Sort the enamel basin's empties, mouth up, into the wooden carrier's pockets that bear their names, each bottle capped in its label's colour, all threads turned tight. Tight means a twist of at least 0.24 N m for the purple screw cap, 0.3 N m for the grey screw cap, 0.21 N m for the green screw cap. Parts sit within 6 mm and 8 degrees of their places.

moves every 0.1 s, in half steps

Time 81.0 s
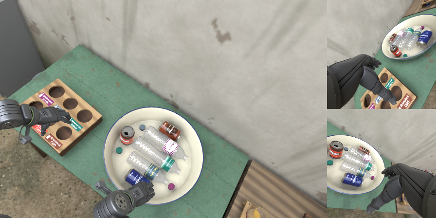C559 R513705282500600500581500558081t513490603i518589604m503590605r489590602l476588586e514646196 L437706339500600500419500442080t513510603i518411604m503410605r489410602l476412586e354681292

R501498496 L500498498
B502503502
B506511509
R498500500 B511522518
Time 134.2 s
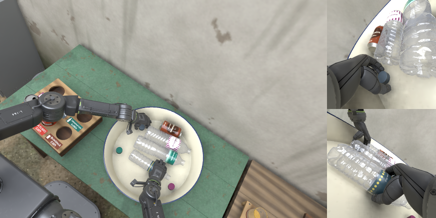C559 R538770322501594534546469583044t512510604i518567605m504567605r489567602l476567592e531700222 L521773375500600500405500470038t512486605i518436606m504435605r490435602l477434592e426710362

Lt500496500i500506500m500505500r500505500l500505500
Lt500496500i500506500m500505500r500505500l500505500
Lt500496500i500506500m500505500r500505500l500505500
Lt500496500i500506500m500505500r500505500l500505500
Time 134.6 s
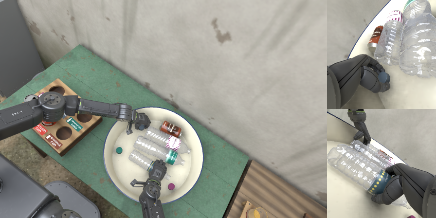C559 R538770322501594534546469583044t512510604i518567605m504567605r489567602l477567592e531700222 L521773375500600500405500470027t512482605i518442606m504441605r490441602l477440592e426710362

Lt500495500i500507500m500505500r500505500l500505500
Lt501500500i500501500m500505500r500505500l500505500
Lt501492498i500505498m500501499r500506500l500505500
Lt502480494i499510496m500503498l500504500
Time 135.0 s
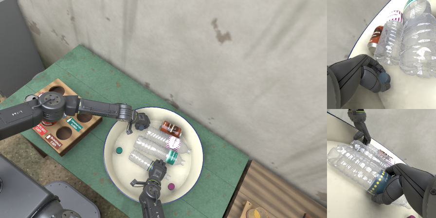C559 R538770322501594534546469583044t512510604i518567605m504567605r489567602l477567592e531700222 L521773375500600500405500470025t513482605i518445606m504443605r490448602l477446592e426710362

Lt502470489i499515494m500505497
Lt503471489i499517494m500508497
Li499518494m500509497
Lm500510497
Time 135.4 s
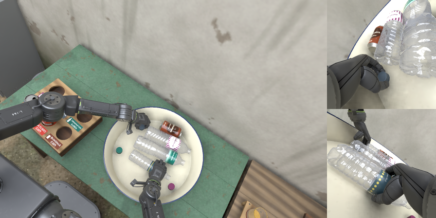C559 R538770322501594534546469583044t512510604i518567605m504567605r489567602l477567592e531700222 L521773375500600500405500470022t512478604i518444606m503442605r490449602l477448592e426710362

Lt503474490
Rt500528494r500496500l499499500 Li500519493
hold
hold
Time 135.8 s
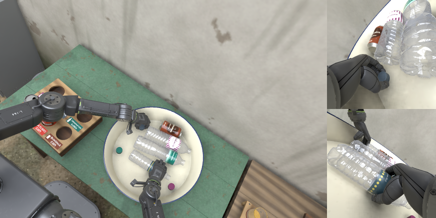C559 R538770322501594534546469583044t512510604i518567605m504567605r489567602l476567592e531700222 L521773375500600500405500470022t512478604i519444605m503443605r490449602l477448592e426710362

R498464500 L496462499
R498426500500500498500l500497500 L496422499
R495388503499494492500 L492380499
R488374510498488486500 L486360498498500502500e480430539
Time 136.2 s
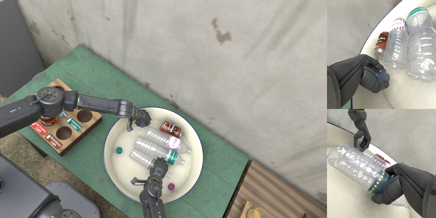C559 R538760322502594534545469584044t513510604i518567605m503567605r489567602l476566592e531696220 L521762375500600500405500470022t512478604i520444605m503443605r490449602l477448592e425707365

R480384523496480475500 L468352499495504505500e469420546
R472406534493474467500 L449352502491506509500
R467430543492470460500 L429358503488508514500
R462444549492470458500 L416362505485506518500
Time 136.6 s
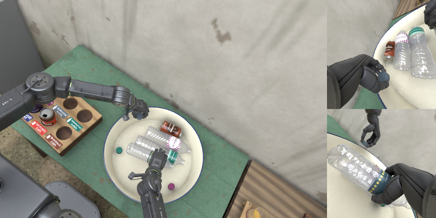C559 R535746327514594532528466590044t513510604i518567605m503567605r489567602l476566592e532693219 L514740376496600496404495472022t512478604i520444605m503443605r490450602l477448592e419695372

R461452553494468459500 L406368503483502520500
R459458552494468459500 L400370504483498518500m501510496e438420537
R461462555494468459500 L396372504483490518500e430400532
R461464555495468457500 L396374506483482516500e426380523
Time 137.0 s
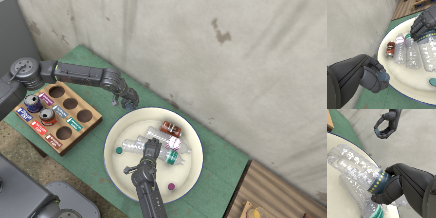C559 R530740335529590532505465594044t513510604i518567605m503567605r489567602l476566592e534697226 L499721376487598488406484471022t512478604i520444605m503443605r490450602l477448592e409683379

R459466556495468457500 L396378508484470514500e421368512
R459468556495468457500 L397382510484460510500e417368501
R457468554497470457500t501528494l501498500 L405390511487452506500e416376491
R455468552496470459500 L413400511488448502500e421394486
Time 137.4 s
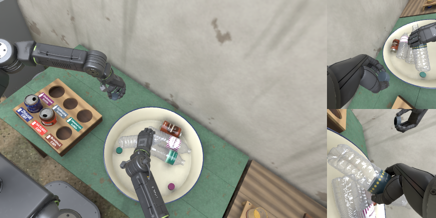C559 R524735344543583535482469594044t513510604i518567605m503567605r489567602l476566592e536700235 L485703378486597479414477455022t512478604i520444605m503443605r490450602l477448592e397664380

R453468551497470457500 L423414510490446498500e428410481
R454468549495468457500e508502568 L431424511490446496500e434428482
R452468547495468457500 L440434511491446494500e439432476
R452466545497468457500 L446440512491446493500e443440475
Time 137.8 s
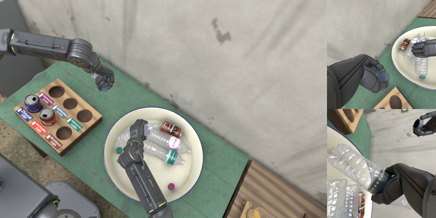C559 R518730352554573541461478590044t513510604i518567605m503567605r489567602l477566592e537701245 L475692379495596471429476433022t512478604i520444605m503443605r490450602l477448592e385651378

R451466543497470457500 L450446510491446491500t504474490i497519493
R451468541497470457500 L454450509494446489500
R449466541497470457500 L456454507494446489500
R449468539497470457500 L460456508494446489500e458472481
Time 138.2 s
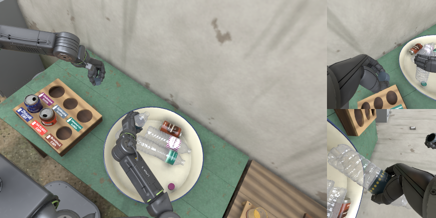C559 R511725359562561549444491582044t513510604i518567605m503567605r489567602l476566592e538701255 L469684381509594468450477417022t513478604i517444605m503443605r490450602l477448592e377644374

R448466536497468457500 L463460506494448487500e462462472
R448466532497470457500 L465462507494448487500e463460468
R446466532497470457500 L467464505494448485500e466464470
R445466530497470457500 L467466505492448485500e468472475
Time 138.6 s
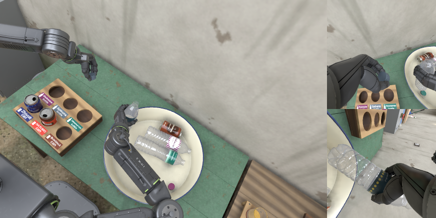C559 R504719365566548558431507572044t513510604i518567605m503567605r489567602l476566592e537699264 L464679382525592470472477407022t513478604i517444605m503443605r490450602l477448592e371639370

R445466530497470457500 L469468505492448485500
R445466528497470457500 L469468505492448485500
R447466526497470457500 L469468503492448485500
R448466524497470455500 L467468503495448483500
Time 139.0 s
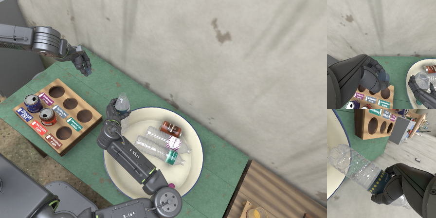C559 R496714370565534568424525560044t513510604i518567605m503567605r489567602l476566592e536695272 L460674383540588475497474404022t513478604i517444605m503443605r490450602l477448592e366635367

R448466524497470455500 L465464503493448483500
R448464524497472455500 L461460504495450483500
R448464524497472455500e484454552 L463458506494458485500
R448464524497472457500e478448551 L467464505496468489500
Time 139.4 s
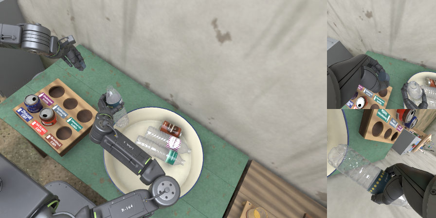C559 R488708374561520577424544548044t513510604i518567605m503567605r489567602l476566592e534689280 L455668385553583484518470406022t513478604i517444605m503443605r490450602l477448592e361633364

R443458527497472457500 L486488500t502474491m501510496
R439450529496474459500 L507514493
R439444525497478467500 L520530489e520498499
R446442520499484478500 L526534490
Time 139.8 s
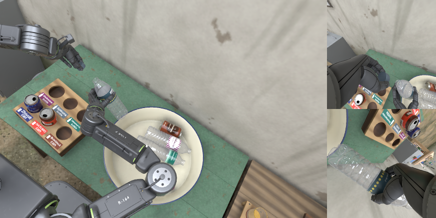C559 R479701379553510584430560538044t513510604i518567605m503567605r489567602l476566592e530680288 L456669384556582486523468408023t512479604i517445605m503443605r490450602l477448592e361632363

R462454510500492488500 L522530491
R477470504501496494500 L518524491t502473490i499518494
hold
hold
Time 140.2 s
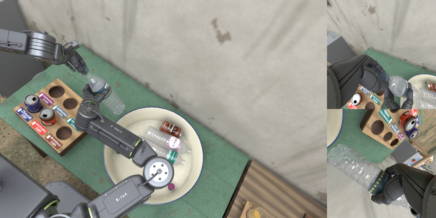C559 R475696380551508585431563536044t513510604i518567605m503567605r489567602l476566592e527676292 L459673383556582486523469408023t512479604i516444605m503443605r490450602l477448592e364632364

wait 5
R501500496 L501500496
hold
R501500496
hold
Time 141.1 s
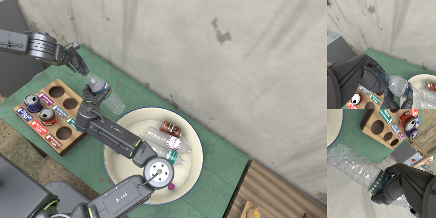C559 R475696380551508585431563536044t513510604i518567605m503567605r489567602l476566592e527676292 L459673383556582486523469408023t512479604i516444605m503443605r490450602l477448592e364632364

hold
Rt499528494i499485498r501495499l501497500 L500498498
hold
L500498498498500498500
L500502502493504495500
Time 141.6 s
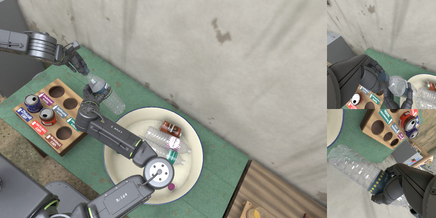C559 R475696380551508585431563536044t513510604i518567605m503567605r490567602l477566591e527676292 L459673383556582486523468408023t512479604i516444605m503443605r490450602l477448592e364632364

L499506506485508490500
L498508512478512486500t501473490i501518494
L498510514474514486500
L500512510474516486500
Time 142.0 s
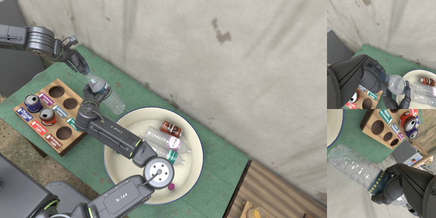C559 R475696380551508585431563536044t513510604i517567605m503567605r490567602l477566591e527676292 L459675385560576474515457411022t510479604i518445606m503443605r490450602l477448592e361636367

L505514505476514486500
R501498496 L506514499481510489500
L507510495t505473491m501511496
L505506493
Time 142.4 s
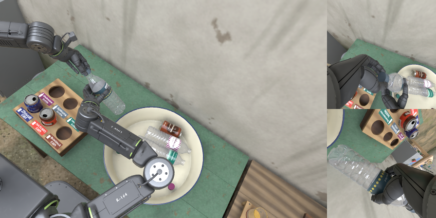C559 R475696380551508585431563536044t513510604i517567605m503567605r490567602l477566591e527676292 L460677385562570463508448415022t509479604i518445606m504443605r490450602l477448592e360641371

L506500489500502500500
L504498486508496503500t506473490
L504496485515492508500
L504496485526486512500e525458472
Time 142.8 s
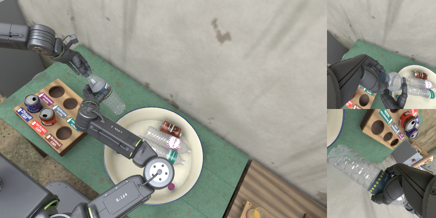C559 R475696380551508585431563536044t513510604i517567605m503567605r490567602l477566591e527676292 L461677383561572467511451413023t510479604i518445606m504443605r490450602l477448592e361640370

L504498486532482515500
L506502491526484512500t506473490m500510496
L505506495
L506508499
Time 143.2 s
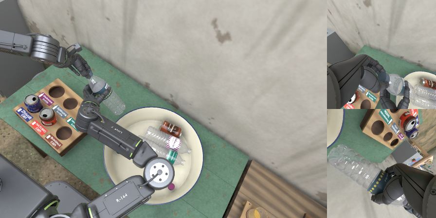C559 R475696380551508585431563536044t513510604i518567605m503567605r490567602l477566592e527676292 L462677383558579481520464409023t512479604i518445606m504443605r490450602l477448592e365634366

L504510499506504499500
L504506499524532492500
L503504496547564483500
L501500496566590478500e426550523
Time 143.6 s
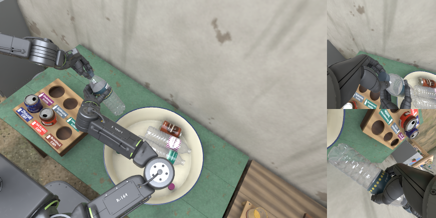C559 R476696380552508585431563536044t513510604i518567605m503567605r490567602l477566592e527676292 L463678383559579482502476403022t514479604i518445606m504444604r490450602l477448592e363635367

L499500496575604473500
L497502493579610472500
L497502493579610472500e425584529
L497502493575604471500
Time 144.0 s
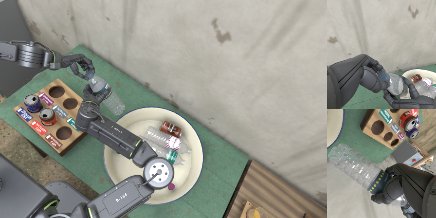C559 R475696380552508585431563536044t514511604i518567605m503567605r490567602l477566592e527676292 L462678382559578479449516416022t514479604i518445606m504444604r490450602l477448592e350646371

L499502494571598475500
L499500494567592474500t501472489i499518493m500508497e473590532
L500500498565588474500e489624547
L500500502563586473500e504648553
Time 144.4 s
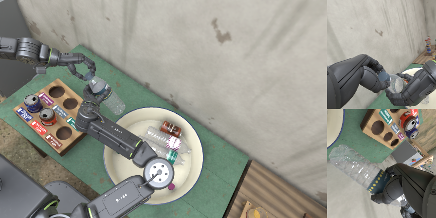C559 R475696380552508585431563536044t514511604i518568605m504567605r490567602l477565592e527676292 L462678381558579477421546460022t514479604i518445606m503444604r490450602l477448592e344658375

L497502504565590472500t500473490
Rt497528493m500495500r500496500l500499500 L495502503571600471500
L496500499576608469500
L498500498576614467500
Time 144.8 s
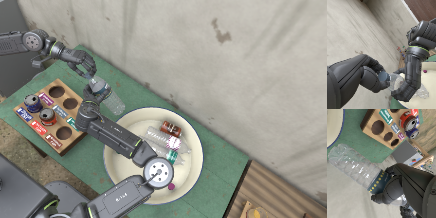C559 R475697380552508585431563536044t513511604i518568605m503568606r490567602l477566591e527676292 L462679382556580478423560521022t514479604i518444606m503444604r490450602l477448592e350678383

L499500496576616465500e612550532
L498500498576614467500
L498500498559590473500
hold
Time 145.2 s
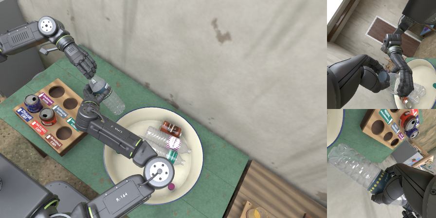C559 R476696380552508585431563536044t513511604i518568605m503568606r489567602l476566591e527676292 L462679382556579476459551575022t514479604i518444606m503444604r490450602l477448592e365684387

hold
L499500496507510497500t500473490m501509497
hold
hold
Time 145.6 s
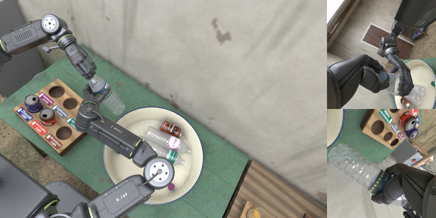C559 R475696380552508585431563536044t513511604i518568605m503568606r489567602l476566591e527676292 L461679382556579476466549580022t512479604i518444606m504443605r490450602l477448592e369684387

Lt500477492i499516494m501508497
Lt500490498i499507498m500504499
Lt501500500i500499500m499500500
Lt501501500i500499500m500499500r500499500l500499500
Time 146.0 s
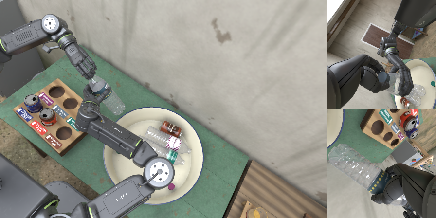C559 R475696380552508585431563536044t513511604i518568605m503568606r489567602l476566591e527676292 L461679382556579476466549580025t512481604i518443606m503442605r490449602l477448592e369684387

Rt497527494m500494499l501497500 Lt501501500i500498500m500498500r500497500l500497500
Lt500502500i500498500m500498500r500496500l500496500
Lt500504500i500495500m500496500r500494500l500494500
Lt500508500i499490500m500492500r500486500l500488500
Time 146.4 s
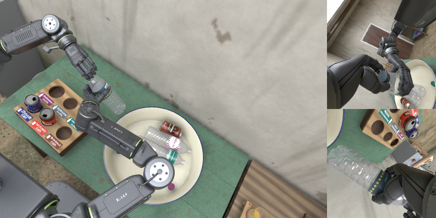C559 R475696380551508585431563536044t512511604i517567605m503567606r489567602l476566591e527676292 L462679382556579476466549580032t512484604i518439606m503438605r490444602l477442592e369684387

L500498498t500506500i499493500m500494500r500489500l500489500
Lr500492500l500491500
hold
hold
Rt500528493m501494499l500497500 L501498496500498500500
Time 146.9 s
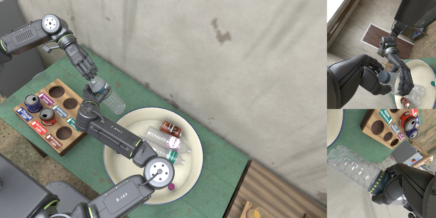C559 R475696380551508585431563536044t511511604i517567605m503567606r489567602l476566591e527676292 L462679382556579476466549580043t512489604i518433606m503433605r490433602l476431592e369684387

L501500496483474507500
L501500496459442516500t500499500e436504492
L499500496438412523500
L499498496425394527500
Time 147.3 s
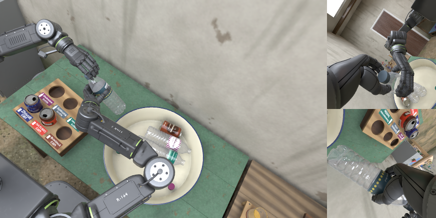C559 R475696380551508585431563536044t512511604i517567605m504567606r489567602l476566591e527676292 L462679382556580477441558556042t512488604i518433606m503433605r490433602l476431592e362685386

L499498496421388528500e394454469
L499498496419386526500
L499496496423392524500
L499494494428400521500
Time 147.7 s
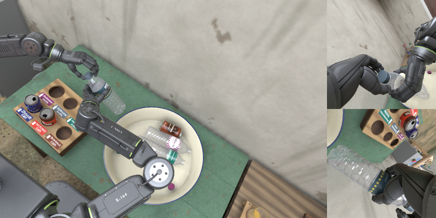C559 R475696380551508585431563536044t512511604i517567605m504567606r489567602l476566591e527676292 L462680382556580478417555489042t512488604i518433606m503433605r490433602l476431592e348676381

L499494494432406520500
L499494494434404520500
Rt501527494m500494499 L501494496432400522500
L502494500427392525500e541416482
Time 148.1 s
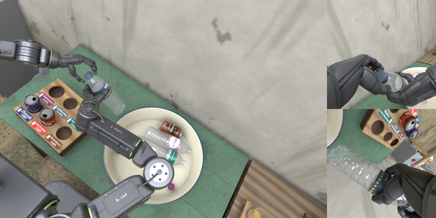C559 R475696380551508585431563536044t512511604i517567605m504567606r489567602l476566591e527676292 L462680381557579477431531434042t512488604i518433606m503433605r490433602l476431592e345661376

L502494502425386527500
L502496500423384528500
L500496498422382530500e592414480
L501498496420382530500e599416473
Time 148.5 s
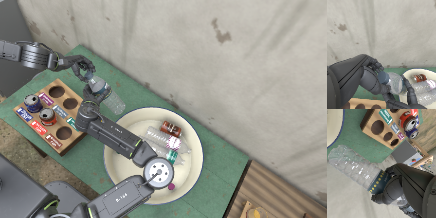C559 R475696380551508585431563536044t513511604i517567605m503567606r489567602l476566591e527676292 L462679382559578479480489403042t512488604i518433606m503433605r490433602l476431592e355649374

L499500494424388531500e600408459
L499500494444418524500
L499498494467450515500e549452471
hold
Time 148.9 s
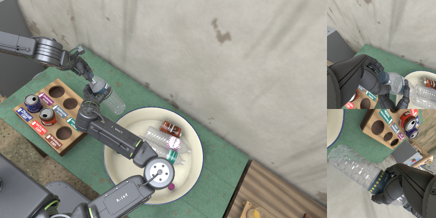C559 R476696380551508585431563536044t513511604i517567605m503567606r489567602l476566591e527676292 L463680382558580481524462411042t512488604i518433606m503433605r490433602l476431592e366637369

hold
L498498498498498502500
hold
hold
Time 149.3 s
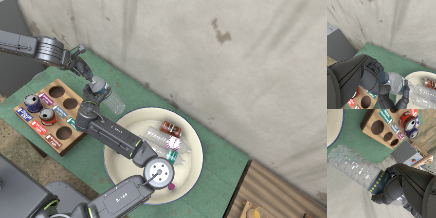C559 R475696380551508585431563536044t513511604i517567605m503567606r489567602l476566591e527676292 L462679382557580481526461412042t512488604i518433606m503433605r490433602l476431592e368636368

hold
Lt500498500i500502500m500502500r500502500l500502500
L498500498t501492499i500504499r500506500l500506500
Lt500498500i500503500m500502500r500502500l500501500
Lt500496500i500505500m500505500r500506500l500504500
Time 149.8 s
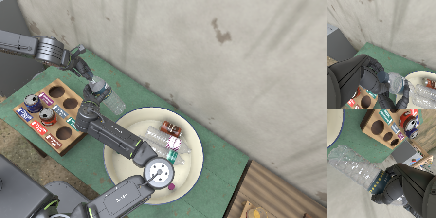C559 R475696380551508585431563536044t513511604i517567605m503567606r489567602l476566591e527676292 L462679382557580481526461412035t513484604i517436605m503436605r490437603l476434592e368636368

Lt500497500i500505500m500505500r500506500l501504500
Li500506500m500505500
Lt500497500i500506500m500505500r500506500l500505500
Lt500502500i500505500m500505500r500506500l500504500
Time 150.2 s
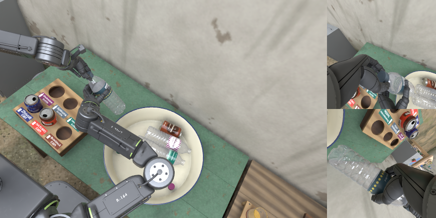C559 R475696380551508585431563536044t513511604i517567605m503567605r489567602l476566591e527676292 L462680382557580481526461412027t513482604i518442606m503442605r490445603l477440592e368636368

Li500500499m500505500r500506500l500505500
Lt500491498i500505498m500502499r500503500l500506500
Rt500528493i501485497l501499501 L499498496t502475493i500512496m500503498
Lt502471491i499515496m500505498
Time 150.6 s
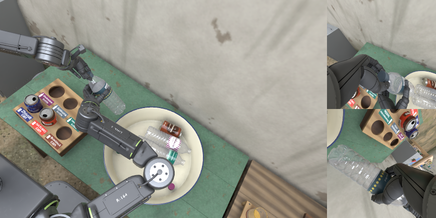C559 R475696380551508585431563536044t513511604i518567605m503567605r489567602l476567592e527676292 L462680382557580481526461412023t513479604i518443605m503443605r490449603l477447592e368636368

Rl501497500 Lt502475492m500507498
Rl500498500 L498498498504504499500t502476492i499518495m501509497r500501500l500501500
L498500498522528491500t502476491i500519494
L498500498541556484500t502474490
